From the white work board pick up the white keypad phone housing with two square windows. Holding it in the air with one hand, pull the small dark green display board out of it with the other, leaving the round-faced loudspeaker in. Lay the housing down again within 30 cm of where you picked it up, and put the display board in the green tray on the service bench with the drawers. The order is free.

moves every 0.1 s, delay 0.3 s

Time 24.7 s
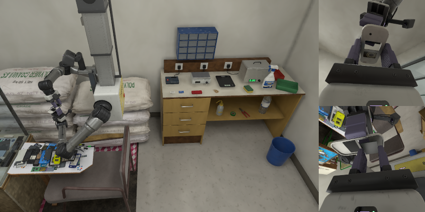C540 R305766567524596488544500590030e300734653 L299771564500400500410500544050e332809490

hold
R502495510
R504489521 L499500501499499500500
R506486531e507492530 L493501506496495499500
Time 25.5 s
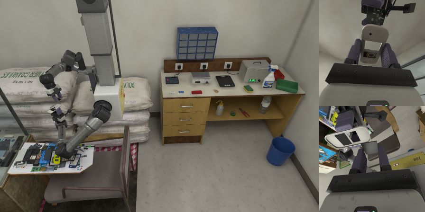C540 R307758580523597488544500590030e303730665 L296771566497400506407505537050e332808490

R508516544 L469509522480480494500
R508519544 L467511521479480495500
R509519544 L467513520478480496500e494492501
R509519544 L467515518477481496500e494491500
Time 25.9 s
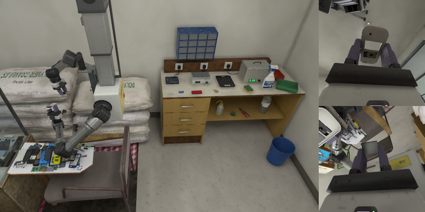C540 R310761599523597488544500590030e309734684 L283774575483406530402519506050e330807491

R508518544 L467517516477482497500e495493501
R508518543 L468520514477483498500e495494501
R508517540 L468521513476484498500
R507514532 L468523510475485498500
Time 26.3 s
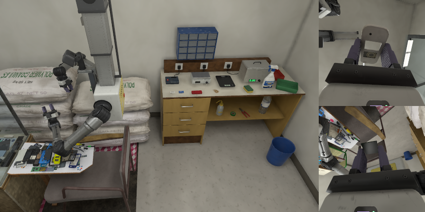C540 R314769619523597488544500590030e319741703 L268780583467421552406520471050e328804491

R505510524 L469524508474485499500
R502505513 L470526505473487499500
L470527503473488499500
L471529500472489500500e495493502
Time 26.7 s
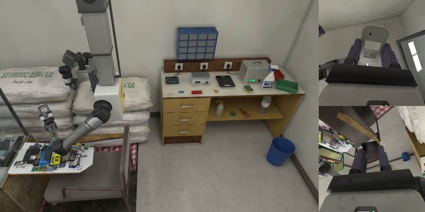C540 R317776633523597488544500590030e330746715 L255790588451445567417506445050e326801492

L474530498472491500500
L476530495472493499500
L477531492472494498500
L479532489471496498500
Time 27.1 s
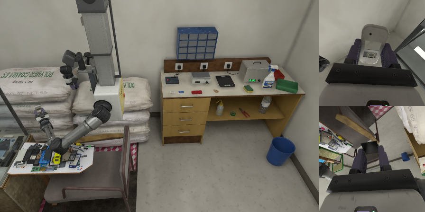C540 R317776634523597488544500590030e331747716 L242803588439476575427481434050e324799493

L481531487471497498500
L482530484471498498500
L485531481471499497500e494492503
L486528477471499496500e493487502
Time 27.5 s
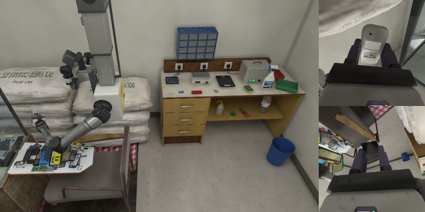C540 R317776634523597488544500590030e331747716 L233816583434511574430456444050e322797494

L487527474472500496500e490481502
L489524471472501495500
L491521468471502494500
L494518465472503493500
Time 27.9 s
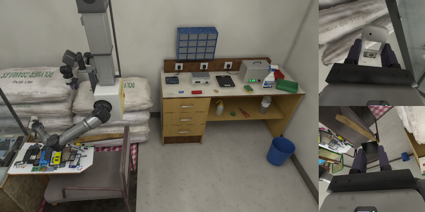C540 R317776634523597488544500590030e331746716 L227829574435544561428440466050e319790495

L497516464473505491500
L500512463473506490500
L502508462474507489500
L506505462476509487500
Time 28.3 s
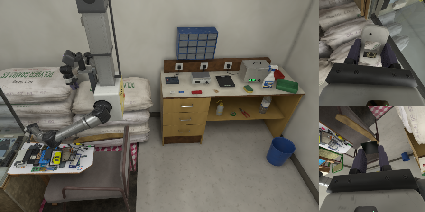C540 R317776634523597488544500590030e331747716 L224838558444573539420440497050e315781496

L509501463478510485500
L513497464479511483500
L515494465481511482500
L515494470485511482500
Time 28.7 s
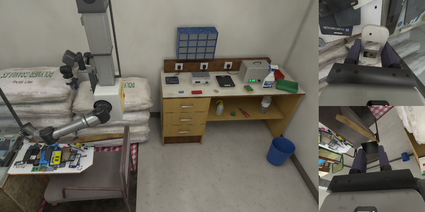C540 R317776634523597488544500590030e331747716 L227840542464592515412461527050e312775498

L514498476489510484500
L510510486494506490500e497501509
L505521494497503495500
L502529498
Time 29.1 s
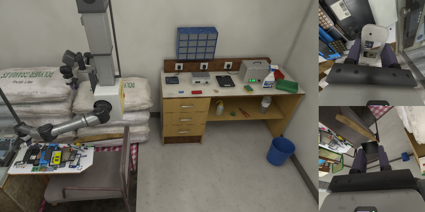C540 R317776634523597488544500590030e331747716 L233838528490599496412493547050e311771500

L501532500
L500527500
L500520501
L499514500
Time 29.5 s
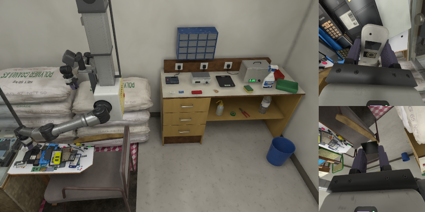C540 R317776634523597488544500590030e331747716 L235850526495600494413499550050e311777506

L499510500
hold
hold
L500500500
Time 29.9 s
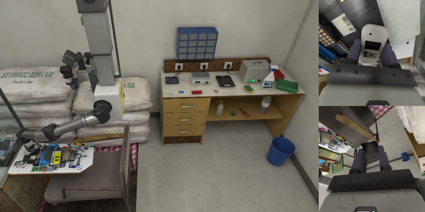C540 R317776634523597488544500590030e331747716 L235856527495600494413498550050e311782510

hold
L500500500500500500514
hold
hold
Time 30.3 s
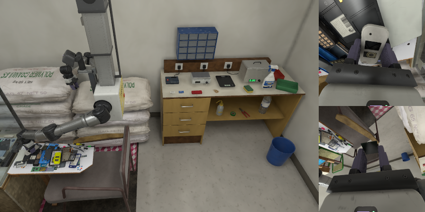C540 R317776634523597488544500590030e331747716 L235857527494600494413498550050e311782510

hold
hold
hold
L500498500
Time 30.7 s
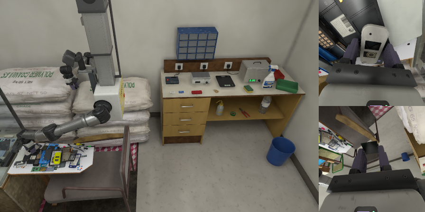C540 R317776634523597488544500590030e331747716 L235857527494600494413498550064e311782510

L500488500
L500476500
L503465499e498475477
L508458501e499469472
L520459502
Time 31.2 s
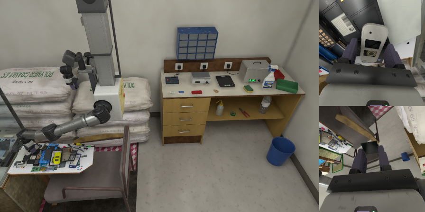C540 R317776634523597488544500590030e331747716 L235853527494600494413498550064e311779506

L532464504
L541469505
L545471506
L546471506e515478468
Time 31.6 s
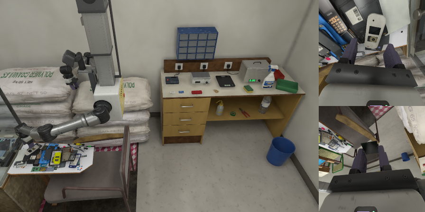C540 R317776634523597488544500590030e331747716 L241836528494600494413498550064e313766491

L545471506e515478472
L545471506e515481476
L546471505e515484478
R500500500 L546470506e515483480
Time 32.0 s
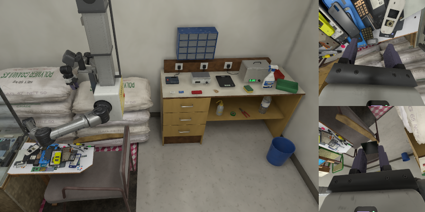C540 R317776634523597488544500590030e331747716 L260823530494600494413498550064e320756476

L545472506e514484483
L543473506e511485488
L540474506
L533479505
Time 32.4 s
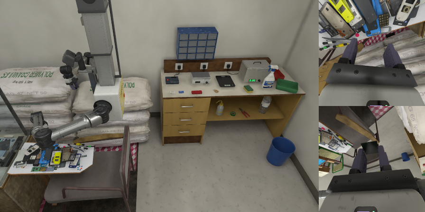C540 R317776634523597488544500590030e331747716 L280810533494600494413498550064e327748467

L524485503
L513492502
hold
hold
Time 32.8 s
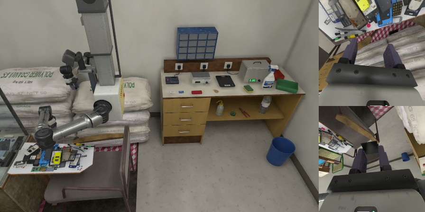C540 R317776634523597488544500590030e331746716 L296800535494600494413498550064e331744463

hold
hold
B499500499
B497500496
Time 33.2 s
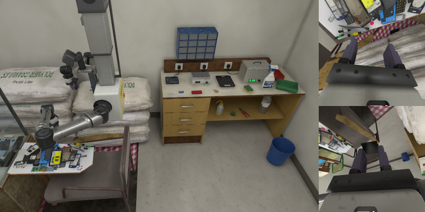C540 R317776634523597488544500590030e331746716 L298798536494600494413498550064e331743463

B494500493
L501500500 B492500490
B490500487
B487500484
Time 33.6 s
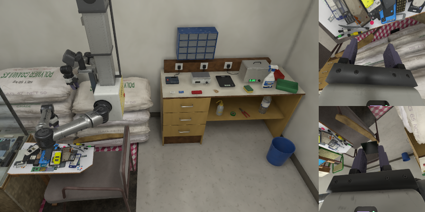C540 R318776635523597488545500589030e334746717 L299798537494600494414498551064e331743464

B485500481
B482500479
B480499476
B477499473
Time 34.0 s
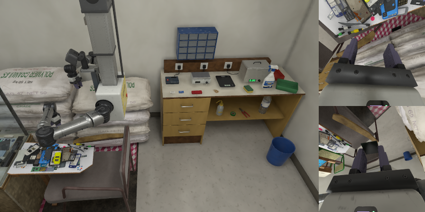C540 R326776640523597487550500587030e346746720 L302798542494600494416498555064e331743468

B474498471
B471497469
B468497466
B465495463
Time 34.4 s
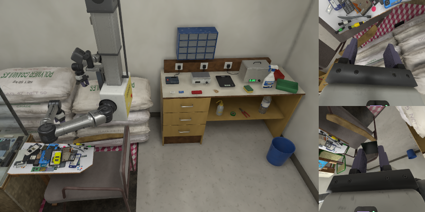C540 R341776647521597485556500583030e367746726 L309798552494600495421498561064e331743476

B463493461
B460492459
B457490457
B454488455
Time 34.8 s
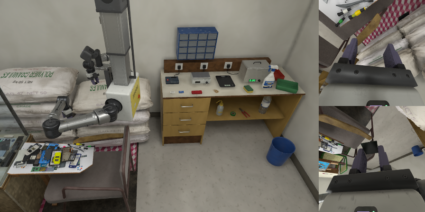C540 R363776656520597483565500576030e398746732 L321798565493600495428498570064e335743487

B452485453
B450482452
B447480450
B445477448
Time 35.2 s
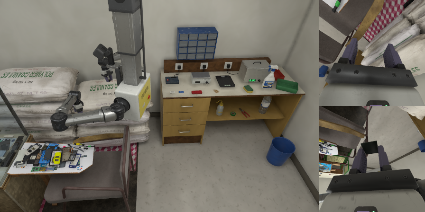C540 R394776667517597480575500566030e439746737 L340798583493600496439499579064e343743503

B445473447
B444470446
B442467445
B442463444
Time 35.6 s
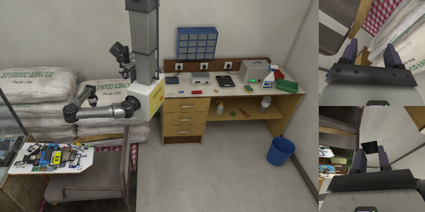C540 R434776677514597478585500553030e489746739 L366798603492600497452499588064e357743524

B442459443
B443456442
B444453442
B446450442
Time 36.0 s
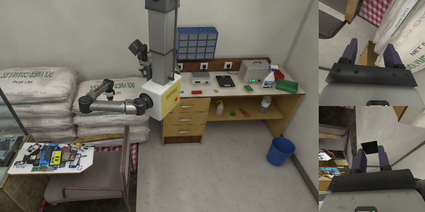C540 R480776686510597476593500538030e545746738 L401798624492600499468499595064e378743548

B448446441
B450444441
B452443441
B456441442
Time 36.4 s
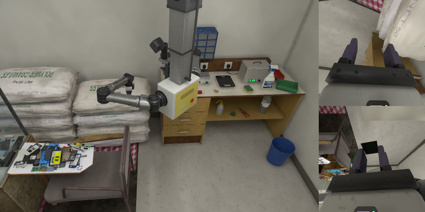C540 R530776692505597474598500521030e603746732 L441798646492600500485499599064e405743576

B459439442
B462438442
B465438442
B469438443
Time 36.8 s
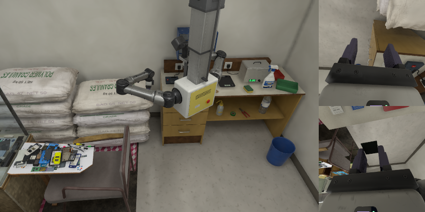C540 R581776695501597474600500503030e660746721 L485798666492600502503499600064e437743603

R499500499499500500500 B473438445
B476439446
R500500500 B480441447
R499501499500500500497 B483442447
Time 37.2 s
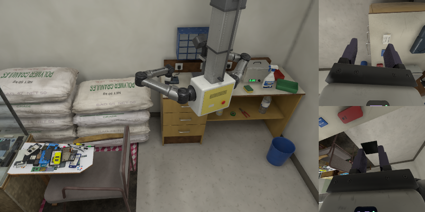C540 R630776695496596474599500485030e712746706 L530798683492600503521499598064e472743630

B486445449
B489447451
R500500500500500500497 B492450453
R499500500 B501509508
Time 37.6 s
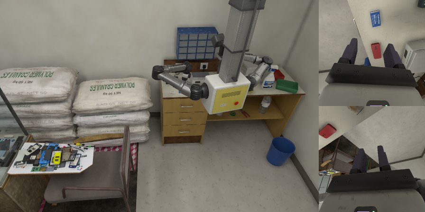C540 R673776692492596475595500469025e756746690 L573798696493600504537498593064e506743653

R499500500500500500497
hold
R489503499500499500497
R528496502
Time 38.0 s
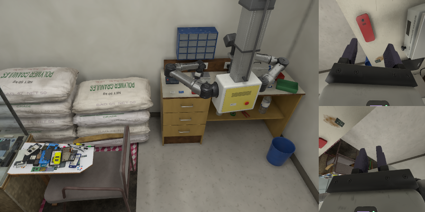C540 R682775692491596475594500466019e762746687 L582799698493600504539499592064e512743657

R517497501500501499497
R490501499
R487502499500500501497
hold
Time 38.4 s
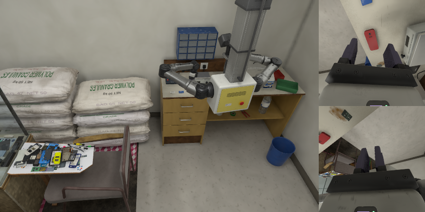C540 R682775692492597475594499466013e762746687 L582799698494600505539498592064e511743657

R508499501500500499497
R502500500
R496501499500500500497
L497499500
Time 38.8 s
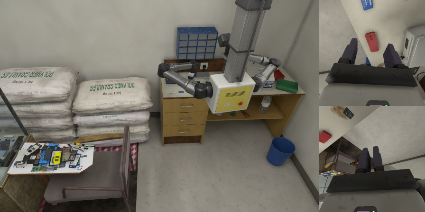C540 R680776692492596475594500467005e761746687 L579799698494600505539498592064e511743656

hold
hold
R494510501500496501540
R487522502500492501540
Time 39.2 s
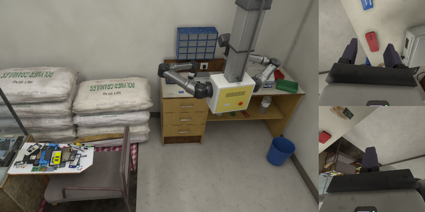C540 R678776691492596475594500467000e761746687 L578798698493600505539498592064e511743656

R481533503500489500540
R477539503500486500540
R475544503500484500537
R475546504501484500500
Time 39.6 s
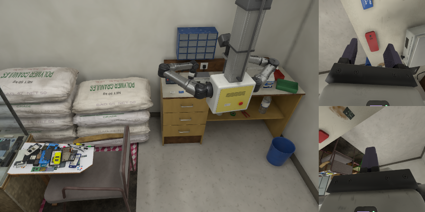C540 R674785692494596474597500477007e757750692 L578798698493600505539498592064e511743656

R474546504501484501500
R475546504500485501500e471522515
R480546503500487500500
R485543502501490500500
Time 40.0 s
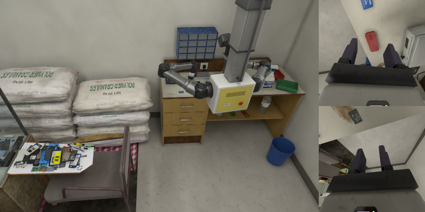C540 R662805694500596474600500501043e744761700 L578798698493600505539498592064e511743656

R492536501
R498527501
R501514500
hold
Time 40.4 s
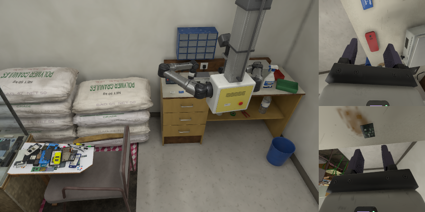C540 R655823694504596474599500516044e735771703 L578798698493600505539498592064e511743656

hold
hold
hold
hold
R499500501
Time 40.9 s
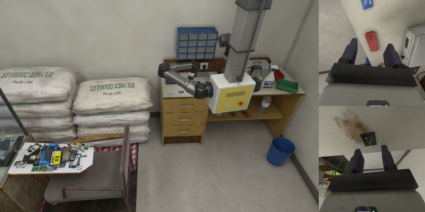C540 R656827694504597474599500516044e735773703 L578798698493600505539498592064e511743656

hold
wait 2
R500506499500499500497
R499512498
R499511498
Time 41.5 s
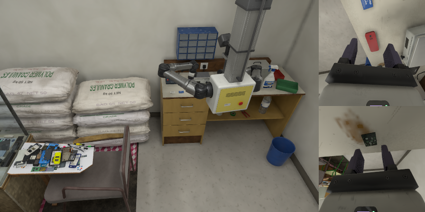C540 R655827695504597474599500516044e735773703 L578798698493600505539498592064e511743656

R500506499
R500504500500500500497
R500504500
R500504500
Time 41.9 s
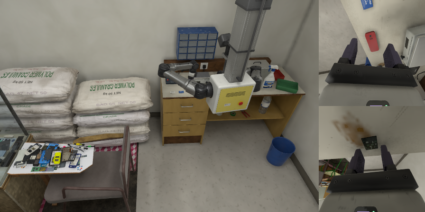C540 R655831694504597474599500516041e734775703 L578798698493600505539498592064e511743656

R500504500
R500503500
R500503500
hold
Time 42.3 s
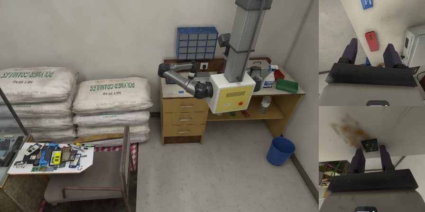C540 R655833694504597474599500516038e734776702 L578798698493600505539498592064e511743656

hold
R500501500500500500497
hold
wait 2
R500501500500500500497
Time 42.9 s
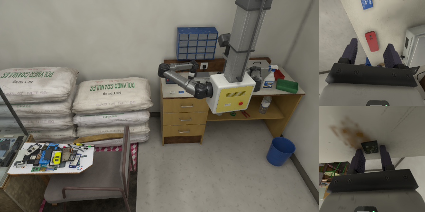C540 R655833694504597474599500516038e734776702 L578798698493600505539498592064e511743656

hold
R500501500500500500497
hold
R500501500500500500497
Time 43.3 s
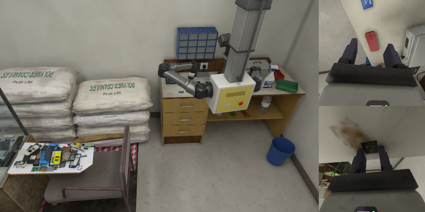C540 R655833694504597475599500516032e734776702 L578798698493600505539498592064e511743656

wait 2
R500499499
R500496499
R500490500
R500483501
R500475501
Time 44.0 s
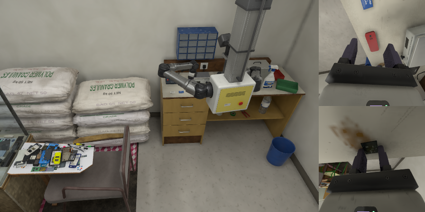C540 R655833694504597475599500516030e734776702 L578798698493600505539498592064e511743656

R500471500e502483503
R500481500e499486503
Re500495501
hold
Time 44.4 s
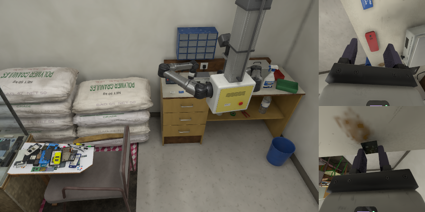C540 R655824694504597475599500516030e735771703 L578798698493600505539498592064e511743656

hold
R500500500
hold
R501494500
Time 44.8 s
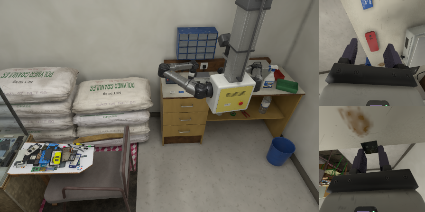C540 R655821694504597475599500516030e735769704 L578798698493600505539498592064e511743656

R504484499
R507472499
R509462499
R512455499
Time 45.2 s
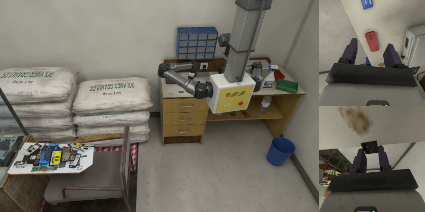C540 R656818694504597475599500516030e736768703 L578798698493600505539498592064e511743656

R515452498
R518453498
R522455497
R526458496
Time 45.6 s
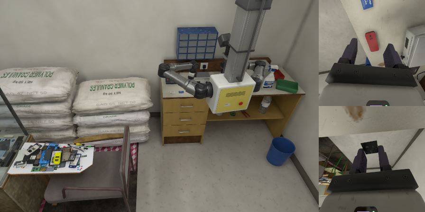C540 R661799693504597475599500516030e741758702 L578798698493600505539498592064e511743656

R529462496e523480483
R526469497e522481483
R520477498e516489487
R512485499e509493492
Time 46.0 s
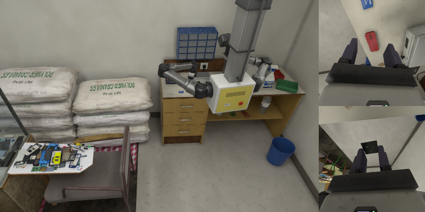C540 R672780692504597475599500516030e751748696 L578798698493600505539498592064e511743656

R505494499e503498497
hold
hold
hold
